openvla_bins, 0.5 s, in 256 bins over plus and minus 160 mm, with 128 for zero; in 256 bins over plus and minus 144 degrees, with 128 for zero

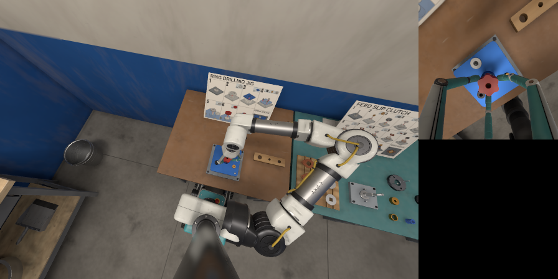R 99 102 862, 0 36 93, 16 92 -36, 47, tips 0 -30 199, 26 15 199, -26 16 199. Base. Camera 954, 0 -36 -93

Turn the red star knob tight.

127 128 128 128 148 181 47 128 128 128 128 128 128 128 128 128 128 128 128
